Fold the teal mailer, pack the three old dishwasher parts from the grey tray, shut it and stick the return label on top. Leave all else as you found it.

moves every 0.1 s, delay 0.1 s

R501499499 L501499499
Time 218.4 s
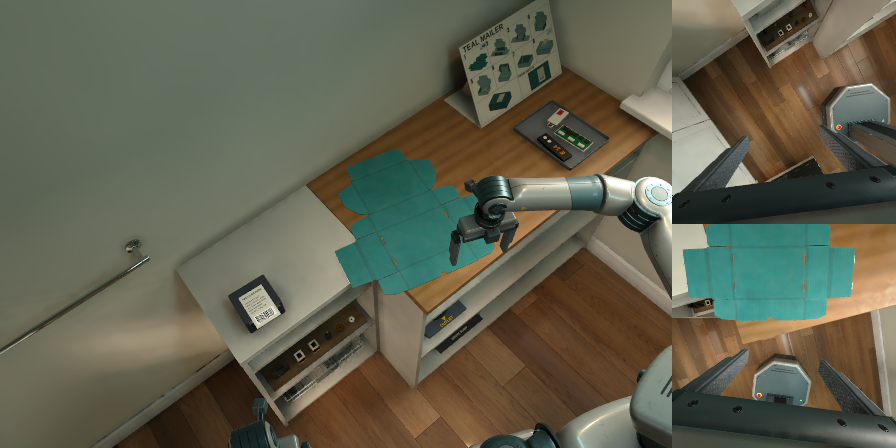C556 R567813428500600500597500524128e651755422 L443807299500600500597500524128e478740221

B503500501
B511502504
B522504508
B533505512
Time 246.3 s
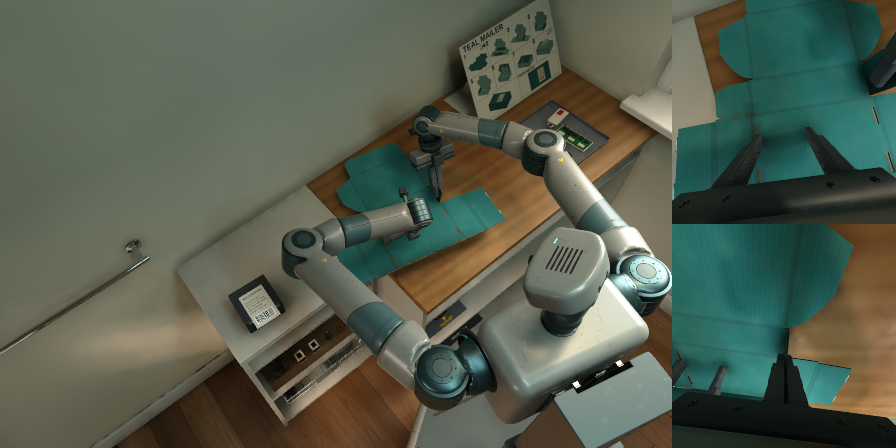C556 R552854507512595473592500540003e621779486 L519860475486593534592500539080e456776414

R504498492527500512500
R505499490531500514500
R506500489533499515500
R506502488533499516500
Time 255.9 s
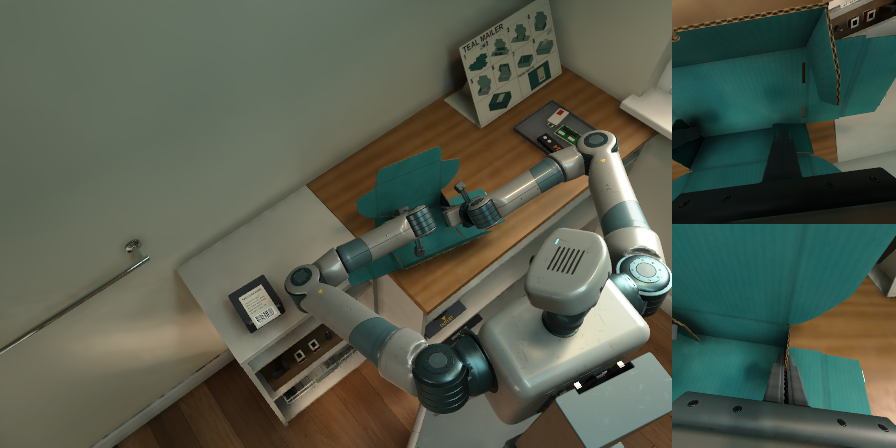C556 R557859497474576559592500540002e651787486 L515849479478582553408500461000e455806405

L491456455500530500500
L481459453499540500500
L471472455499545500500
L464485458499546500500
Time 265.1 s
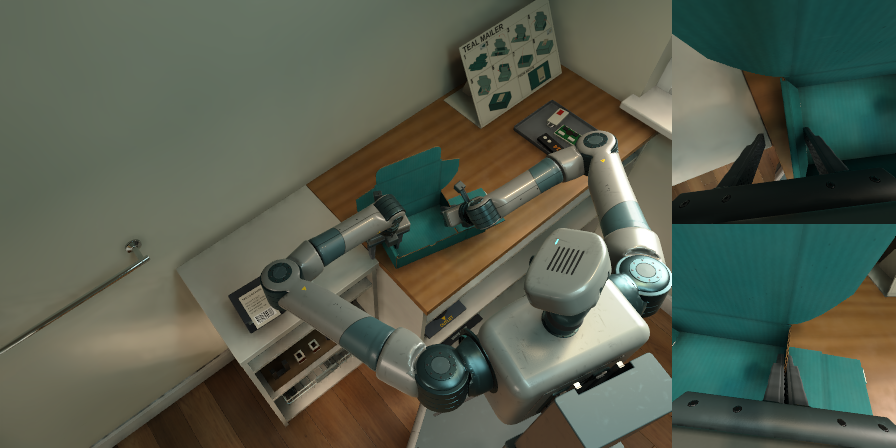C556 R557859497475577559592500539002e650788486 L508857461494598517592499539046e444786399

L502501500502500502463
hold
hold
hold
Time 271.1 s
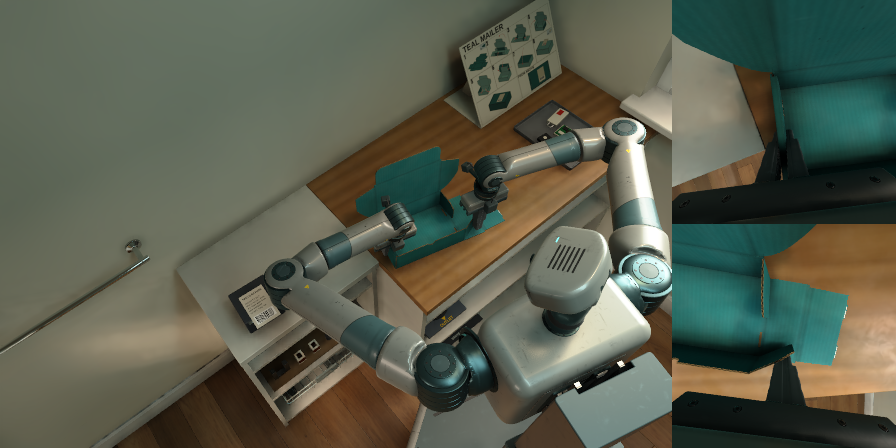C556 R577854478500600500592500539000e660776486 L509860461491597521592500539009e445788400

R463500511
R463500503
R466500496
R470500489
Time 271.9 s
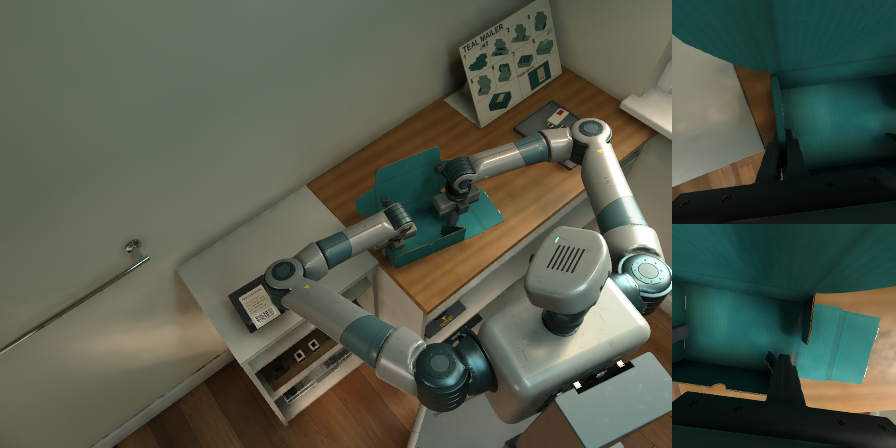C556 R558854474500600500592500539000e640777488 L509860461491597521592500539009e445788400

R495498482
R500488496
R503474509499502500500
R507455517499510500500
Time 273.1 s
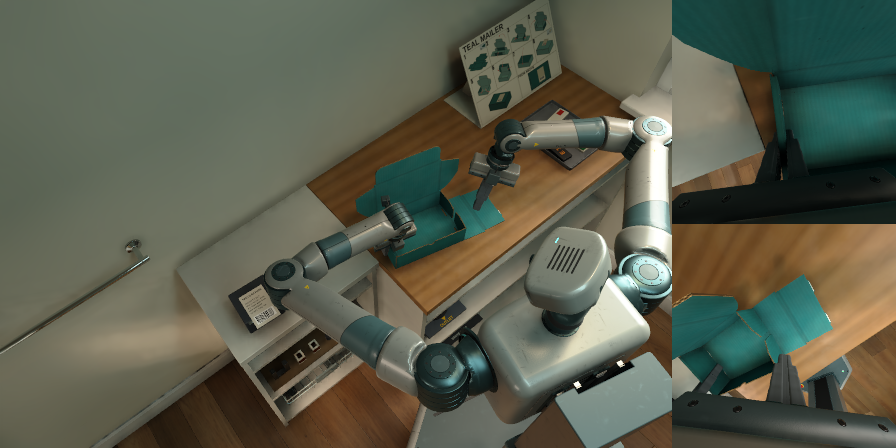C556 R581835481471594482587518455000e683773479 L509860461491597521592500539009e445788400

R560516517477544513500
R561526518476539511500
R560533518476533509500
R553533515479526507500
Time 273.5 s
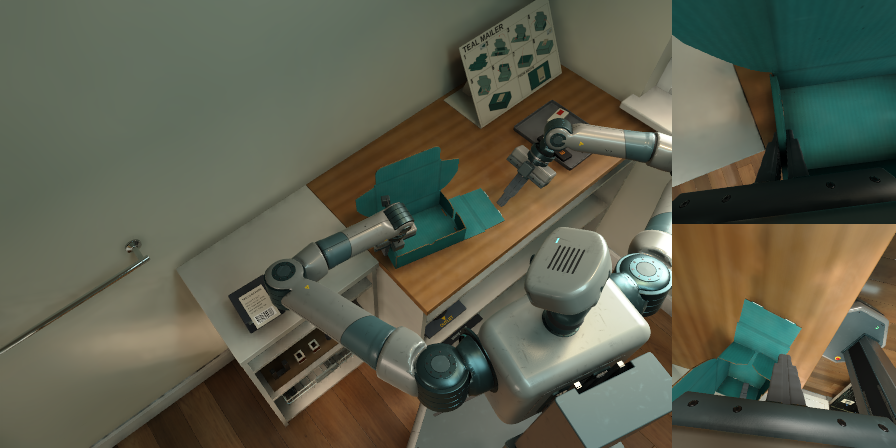C556 R600842486450583477555511417000e708780462 L509860462491597521592500539009e445788400

R542528513484520506500
R527518508490512503500
hold
R504503501498502500500
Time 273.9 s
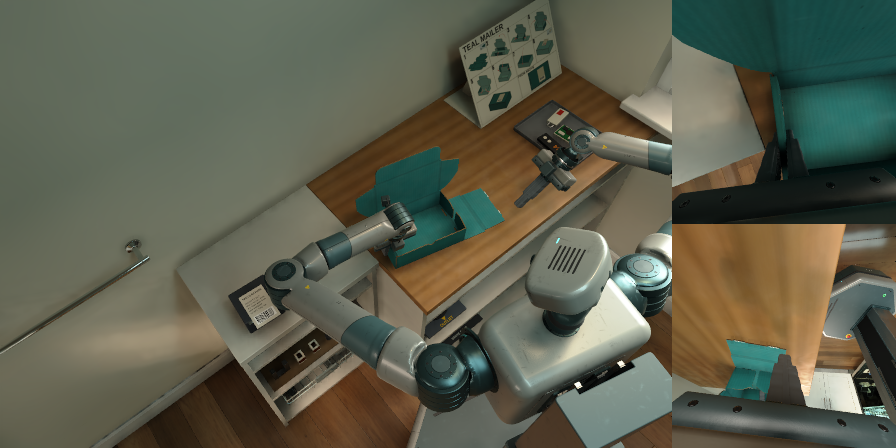C556 R611849489441577475540500408000e716782454 L509860462491597521592500539009e445788400

hold
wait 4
R498499500
hold
hold
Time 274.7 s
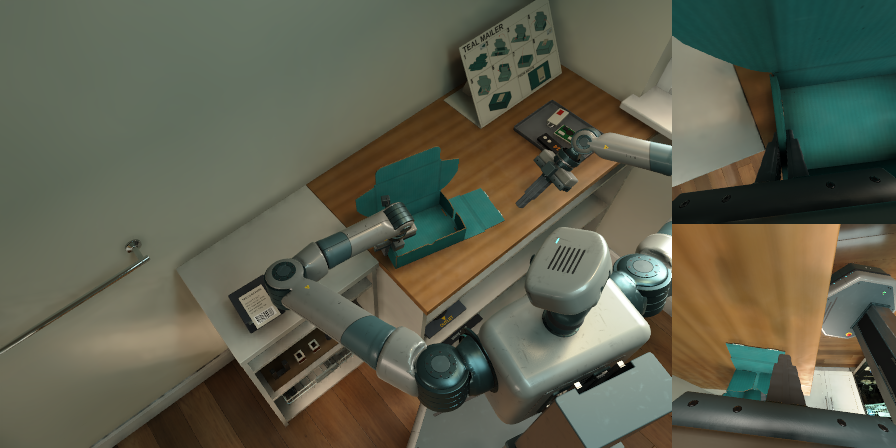C556 R612849489441577475539500408000e716782454 L509860462491597521592500539009e445788400

hold
R498507498500501500540 L502511500501500499500
R497514496500502500540 L502509500501500498500
R496522496500501500540 L501506500502500495500
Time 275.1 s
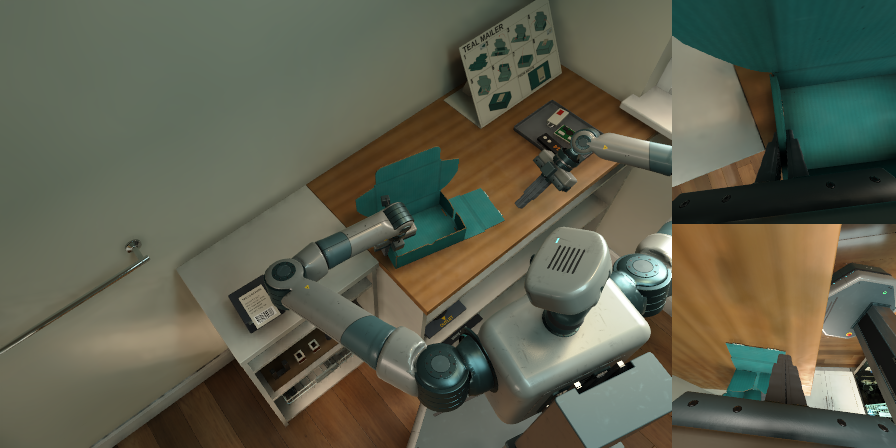C556 R611850489441577475538500408031e716783454 L509860462492597521592500539009e445788400

R496524496500501500540e497504503 L501503500503500493500
R495522497500500500540e496505504 L501502500504500492500
R493516496501500500540 L501502500503500492500
R487510493501500500540 L501502500503500494500
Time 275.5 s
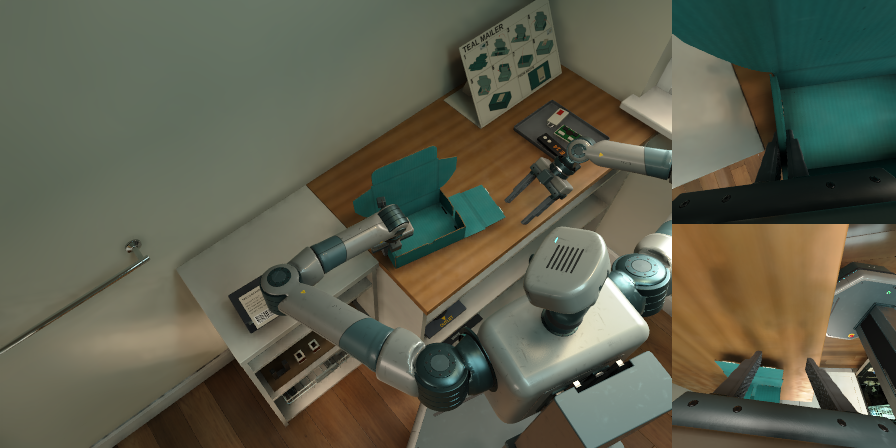C556 R610858488440576475538500407109e715785455 L509860462498597524592492539009e442789395

R480504490500500500515
R474501488
R473499488500500500500 L501502500500500500500
R478490490 L501503500499500502500
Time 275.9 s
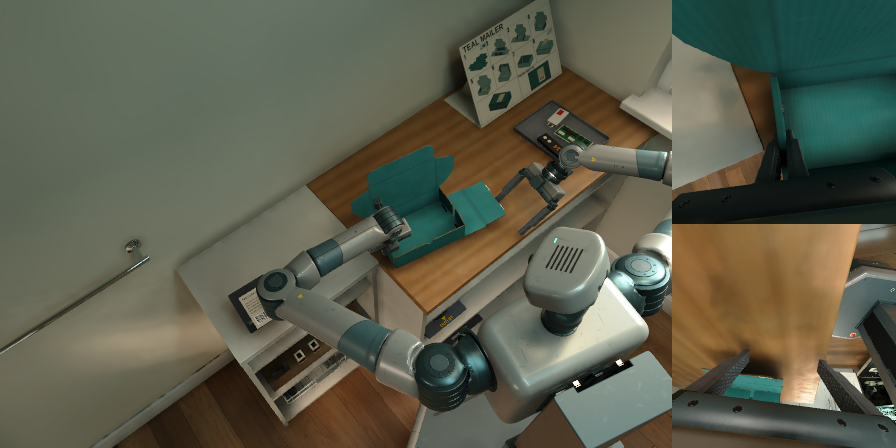C556 R602859485440576475538500407124e712786458 L509860462501597524592490539009e441790394

R485480493 L501503500498500505500
R489472494503500498500 L501505500497500507500
R487468493505500497500 L502506500497500507500
R484467492506500496500 L501508500498500505500
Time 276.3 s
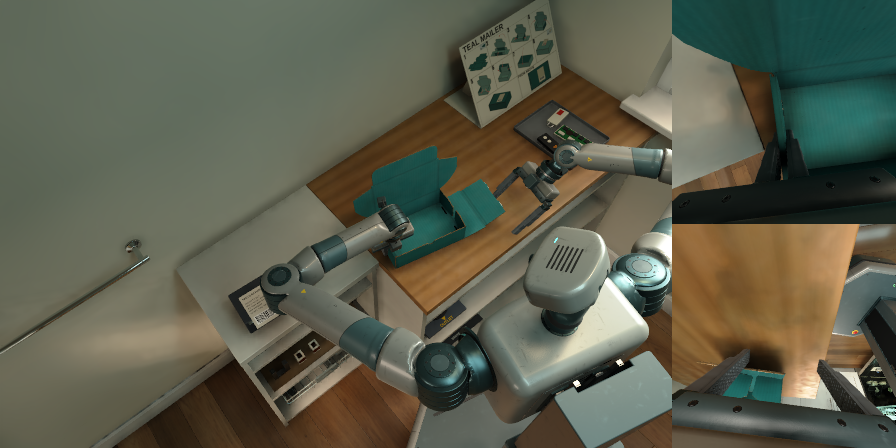C556 R598852483442578478537501407124e711784459 L509860462494597522592497539009e444789398

R481467492507500495500 L501511500
R479471490509500495500e487483513 L501512499
R477475489512500495500e485484514 L501514499
R475479488513501495500
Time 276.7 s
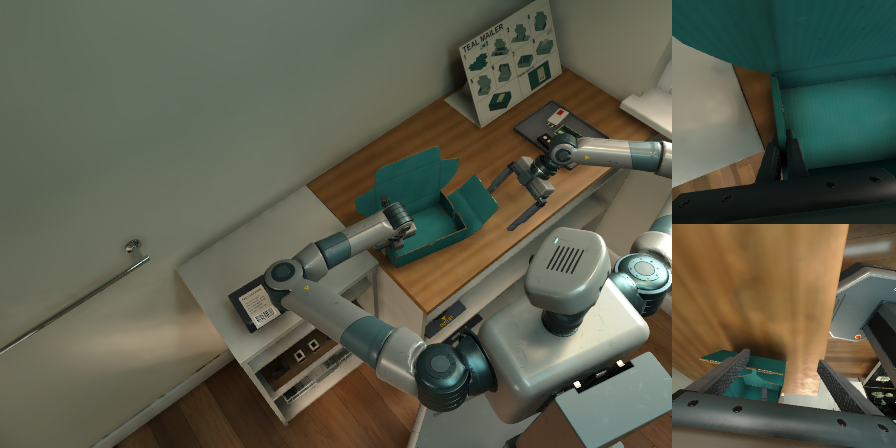C556 R591842480446583486537508408124e708779463 L509860462492597521592500539009e445788400

R474482487513501495500
R473486486513501494500
R473489486513501494500
R473492486513502494500
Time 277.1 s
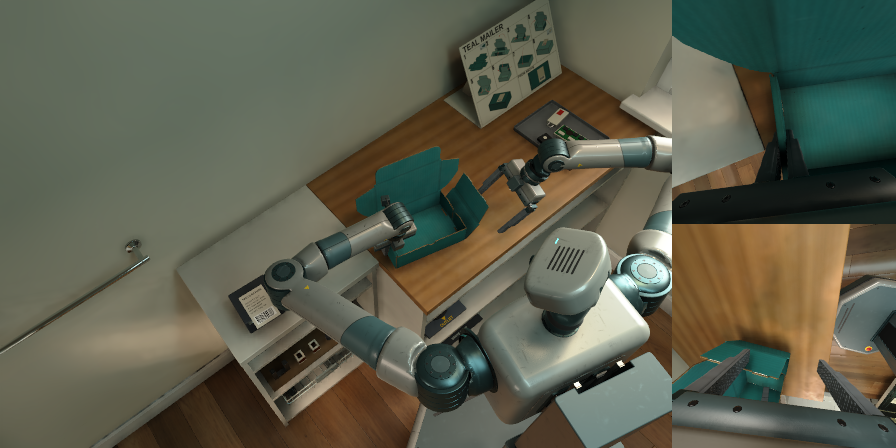C556 R583837476452588499537519409124e700776469 L509860462491597521592500539009e445788400

R473495486513502494500
R473498486512503494500
R473502487511503494500
R473505487510503495500e447497522
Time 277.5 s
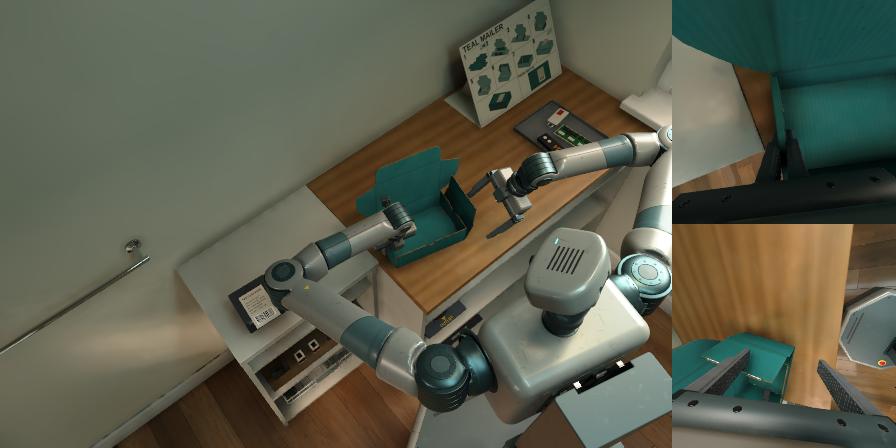C556 R575836472459590512536529411124e686774477 L509860462492597521592500539009e445788400

R474507487509502495500
R478508489508502495500
R482509492506502495500
R487510494505502495500
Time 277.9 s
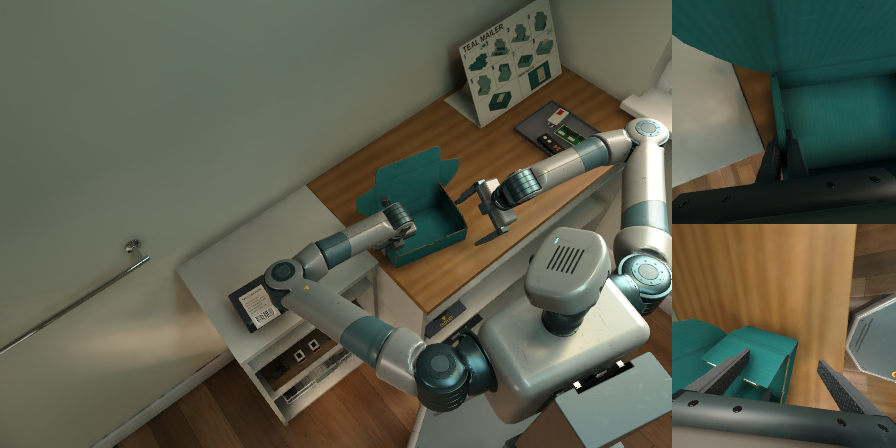C556 R567839469465591522535535413124e670774483 L509860462492597521592500539009e445788400

R489511495504502495500
R492512496503501495500
R494512497502501496500
R496512498502501497500
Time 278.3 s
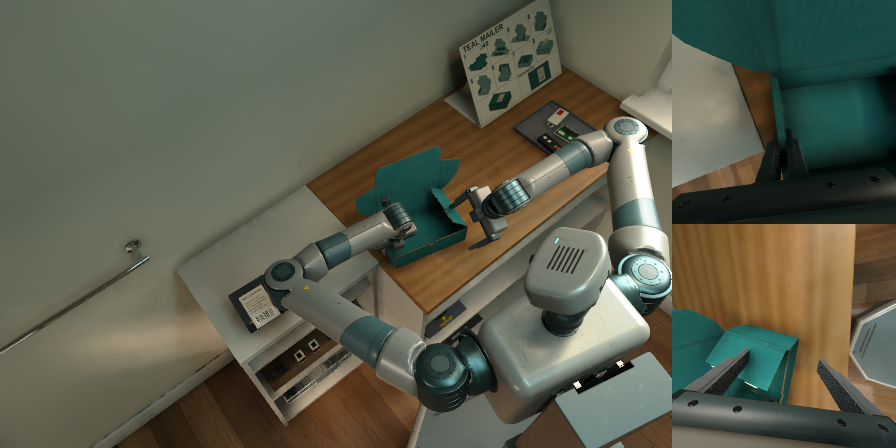C556 R564842467470591527535537414124e661775486 L509860462492597521592499539009e445788400

R497512501
R493509511500500498500
R489507523
R486504532498500498500
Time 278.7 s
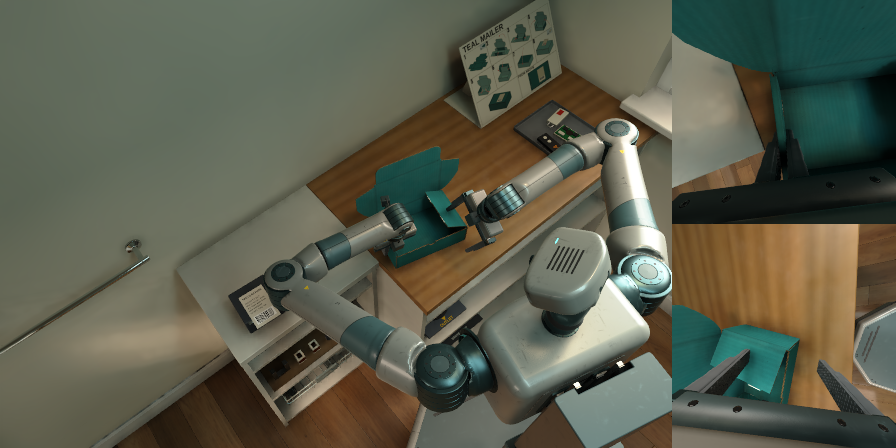C556 R562844470471591529535538414124e658777486 L509860462492597521592499539009e445788400

R484503534498500498500e494495501
R483502524496501496500
R481502511493501493500
R480502501491501492500
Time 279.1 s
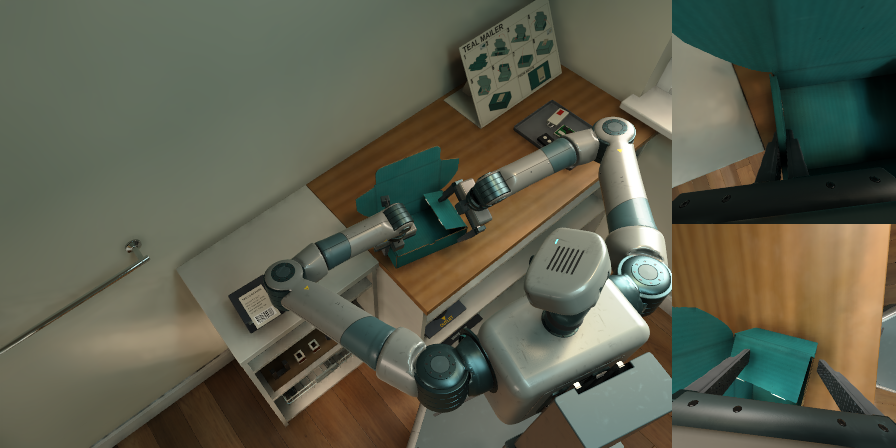C556 R557845478475593525535533413124e654775487 L509860462492597521592499539009e445788400

R481503496490501491500
R487505495490499489500
R494506496490496488500
R500508497489494487500
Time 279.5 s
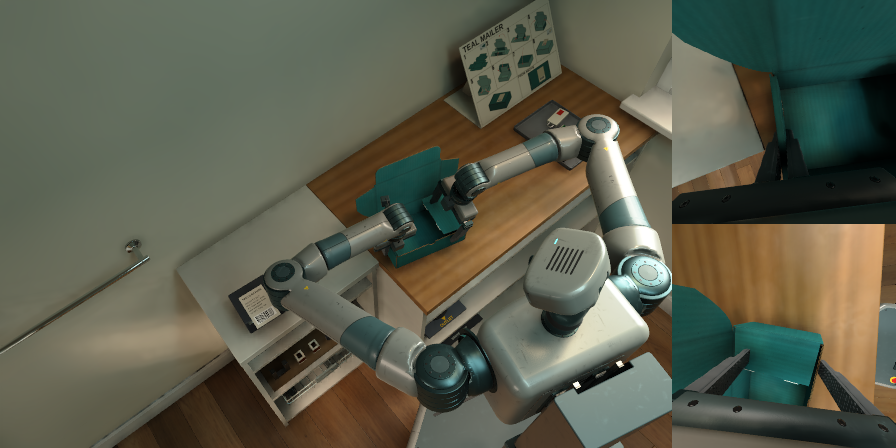C556 R552846477486598515539519410124e643773488 L509860462492597522592499539009e445788400

R505509499490491487500
R514509498492478489500
R524509498494464492500
R530510498495453494500
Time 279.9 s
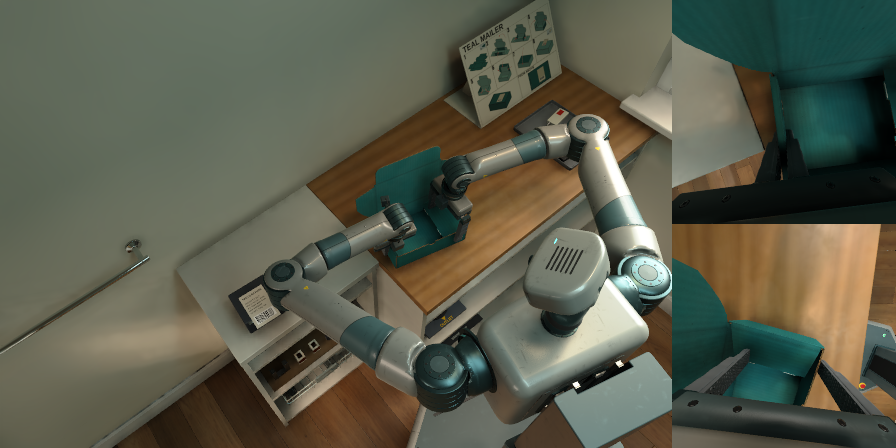C556 R555849477497600504558505419124e640773488 L509860462492597521592499539009e445788400

R532511501496448495500
R528512506497447497500e521501499
R524512512499448498500
R519513517499448499500
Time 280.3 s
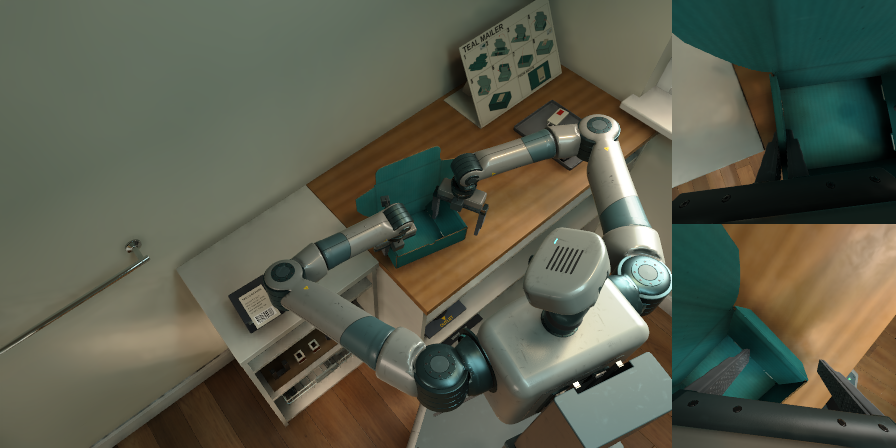C556 R564852478499600501593501465124e648774488 L509860462492597521592499539009e445788400

R515513520500448499500
R511513522500449499500
R508513521500451499500
R505509516500465499500
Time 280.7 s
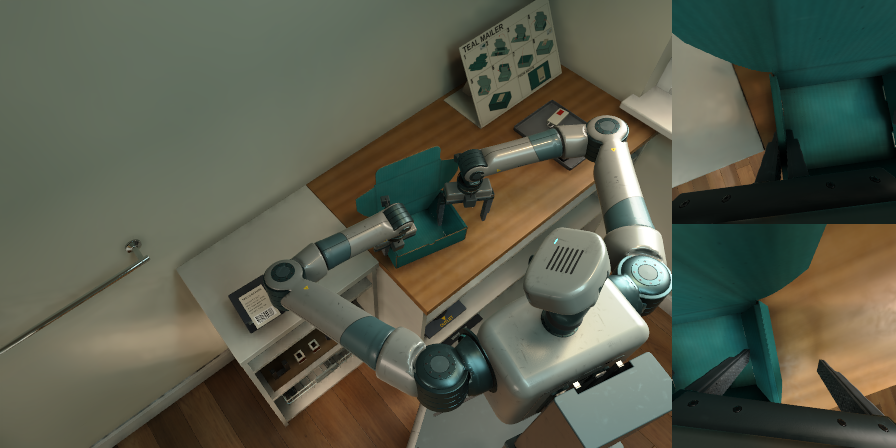C556 R568856485499600500598501521124e652775487 L509860462492597521592499539009e445788400

R503506509500480499500
hold
hold
hold
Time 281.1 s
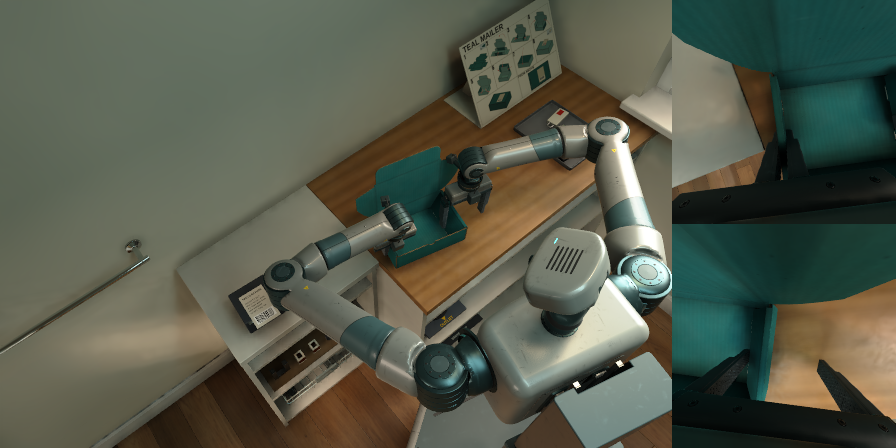C556 R569857487499600500593501538124e653776487 L509860462492597521592499539009e445788400

R500500500
R497500499504500501460
R492501497510500503460
R487501495515500505460
R485500494517500506460
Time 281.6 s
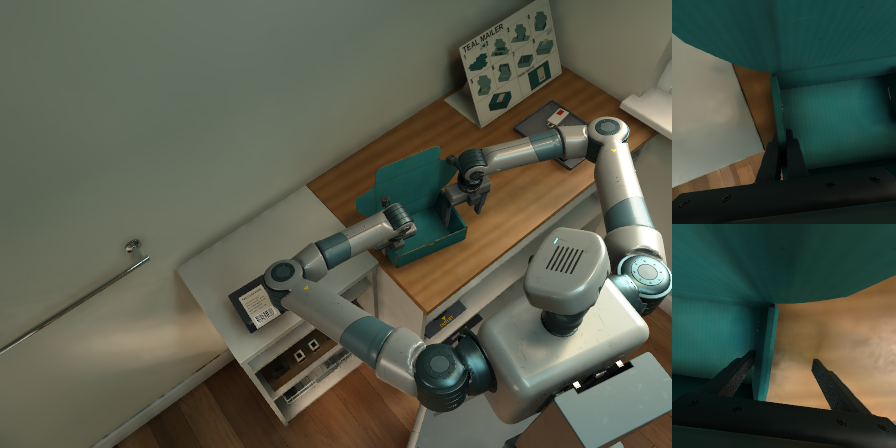C556 R566857486497600505592501538081e652776487 L509860462492597522592499539009e445788400

R486500494514500506460
R494500497509500503460e495497501
R498501499504500501467e496498500
R502502501
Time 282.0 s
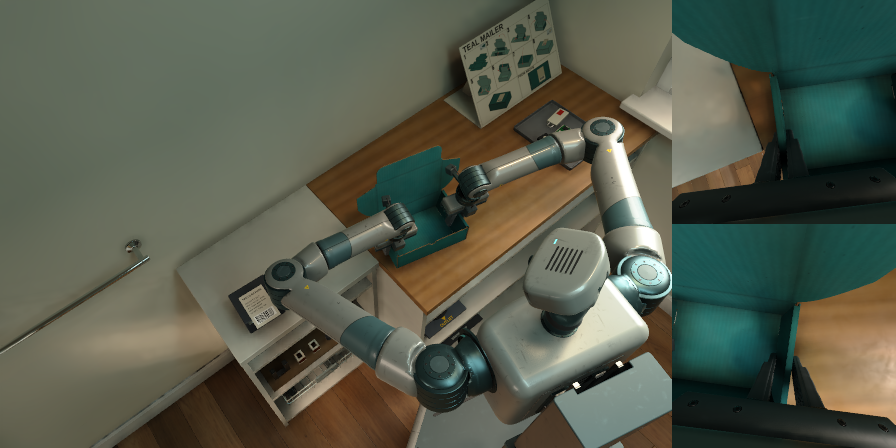C556 R562857484491598520593501538017e650775487 L510860462492597522592499539009e445789400

R500502500501500499500
hold
hold
R499502499500500499497
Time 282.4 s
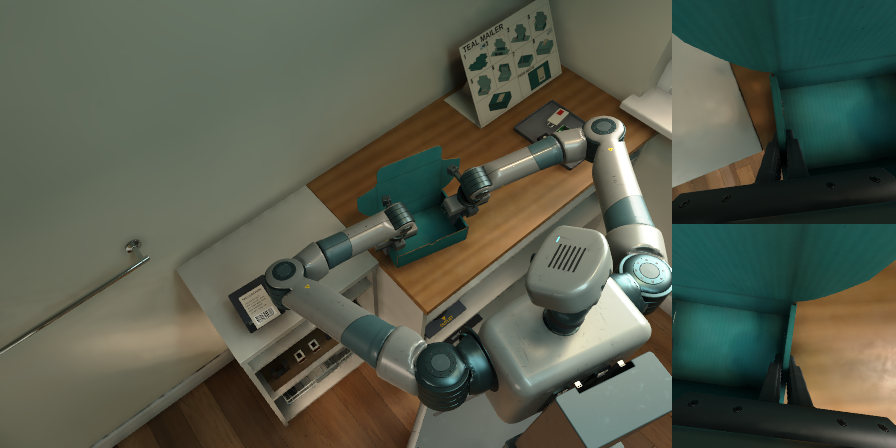C556 R563857484491597521593501538010e650775487 L510860462492597522592499539009e445788400

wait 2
R497504499
R495506498
R495509498500500500500
R495513498
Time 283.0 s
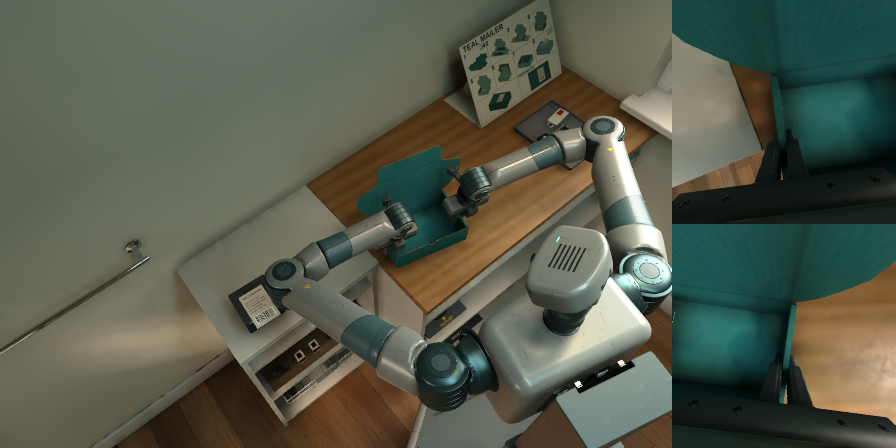C556 R563857484491597521593500538010e649775487 L510860462492597522592499539009e445788400

R495517498 L498511498
R495520498 L498508498
R495521497 L498505498
R495520497 L498502498
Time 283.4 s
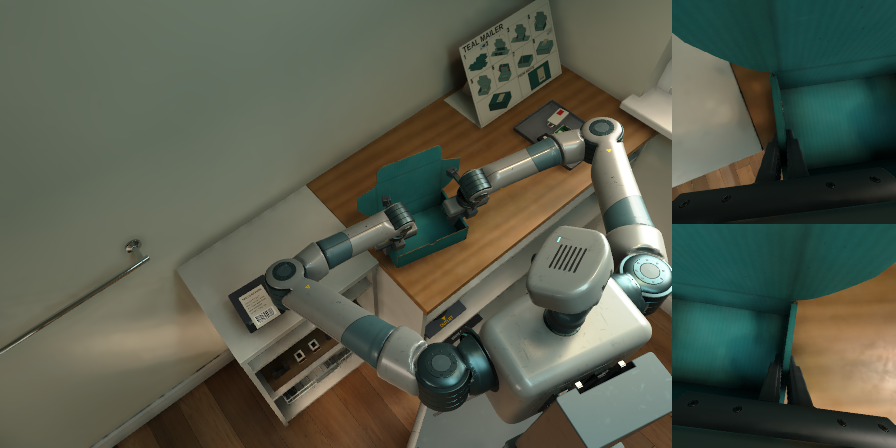C556 R563859485492597521592500538010e649777487 L510860462492597522592499539009e445788400

R495516497
R496514497 L499502499
hold
hold
L499502499499500500531
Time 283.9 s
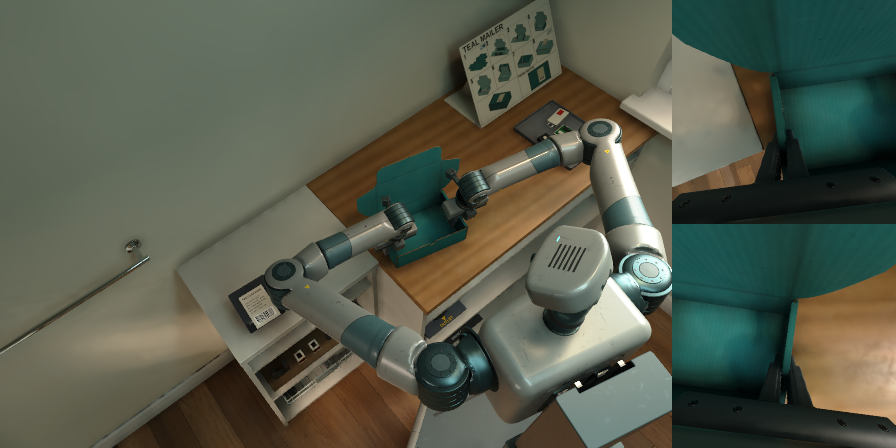C556 R562860484492597521592500538009e649777487 L510860462492597522592499539009e445788400

hold
L500502499499500500500
hold
hold
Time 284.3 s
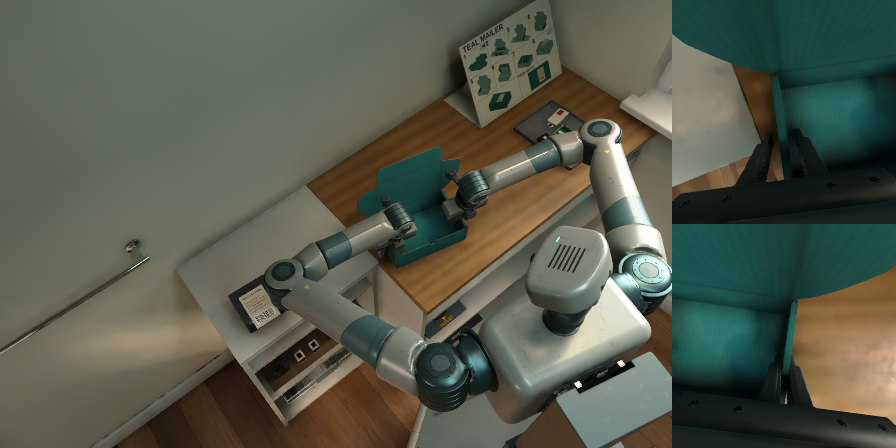C556 R562860484492597521592500538009e649778487 L509860461491597521592500539040e445788400

hold
R497512497 L500494501
R497508497 L501480502500501500500
R497505497 L501463503499501502500
R497502497 L500450502498501505500
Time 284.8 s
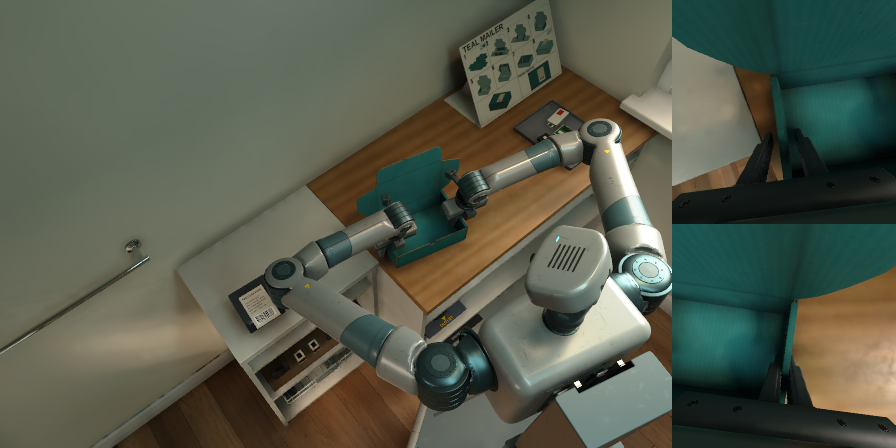C556 R562860484492597521592500538009e649777487 L509857462491597521592500539040e445785401

R498501497 L498446502496501510500
R499501498 L494450502494501513500
L489461502493500516500
Re499502500 L486476501492500517500e521470524
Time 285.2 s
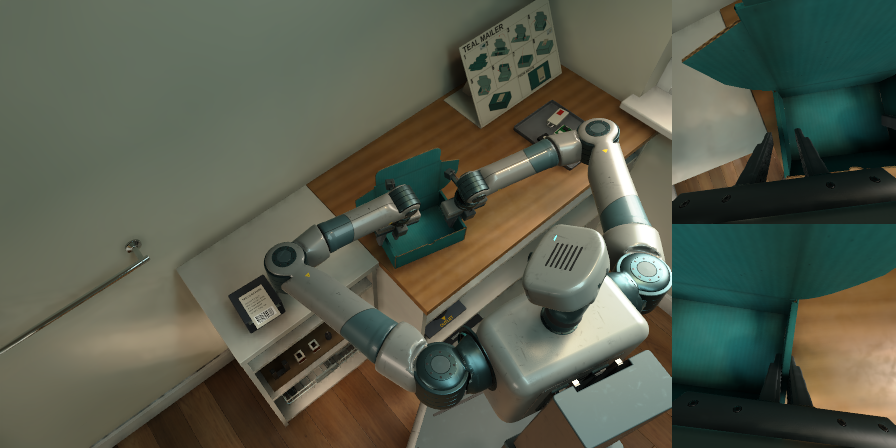C556 R561860484491597521592500538009e648777487 L508841463481597517592511537040e450773408

L487489499494500514500e517474518
L490499498496500509500e511480511
L494506498e507489506
L497513498e502501502
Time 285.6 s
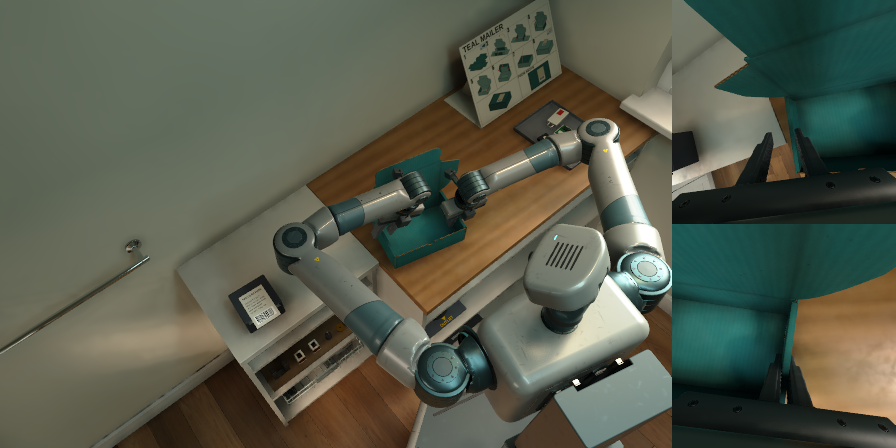C556 R561860484491597521592501538009e649777487 L504837463468594511589527536040e454765412

L499517499
L500519499
L501517499
hold
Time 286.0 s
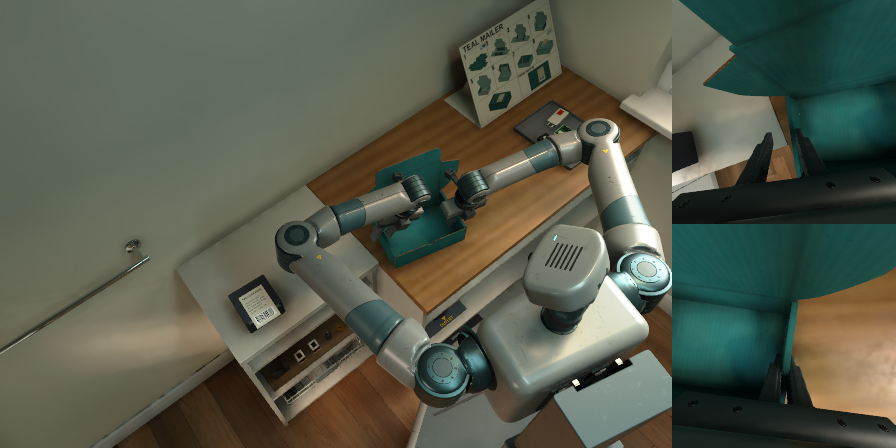C556 R561860484491597521592501538009e649778487 L504842463467594510589527536040e454768412

L500502499
L500490499
L500477499500499500500
L500465499500498500500
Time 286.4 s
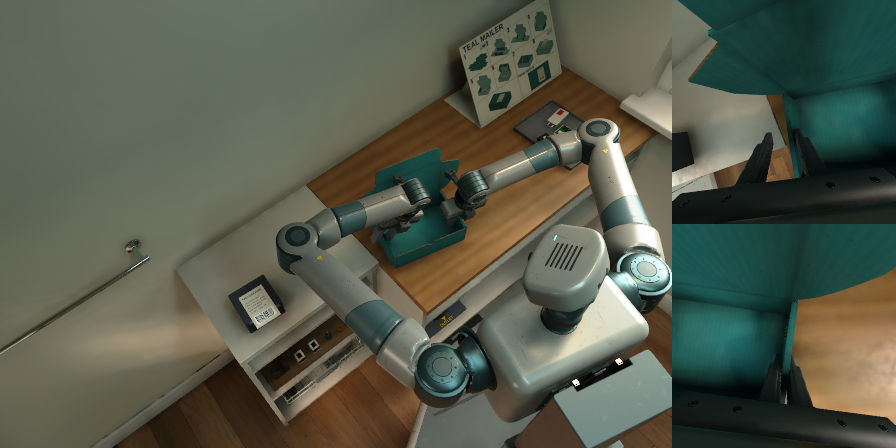C556 R561860484491597521592501538009e649778487 L504843463467594510589527536040e454767412

R499501503 L498458499501487495500
R496501512 L496457498501469486500
R491501523 L493462498502453477500
R487501533 L491470498502443472500
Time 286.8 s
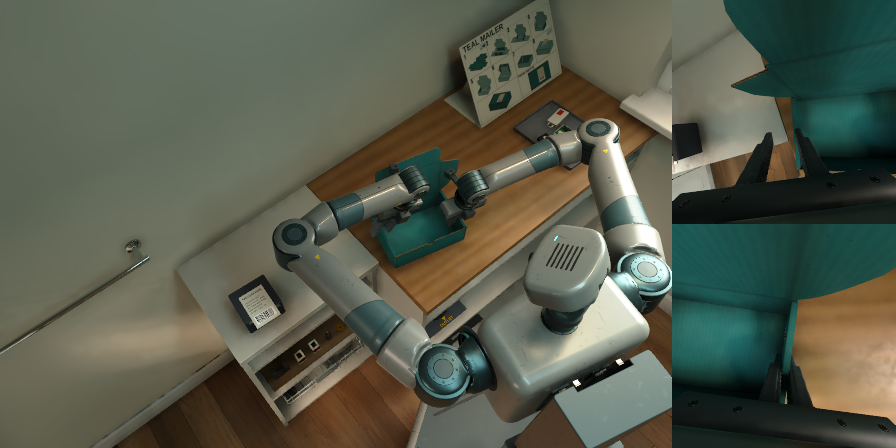C556 R561860486491597521592500538009e648778487 L503830463473596505582520553040e451762409

R484501538 L490477498502438470500
R483501541 L491480497501436470500e467511458
R484501542 L491480499500436470500
R484501542 L490479502498436471500
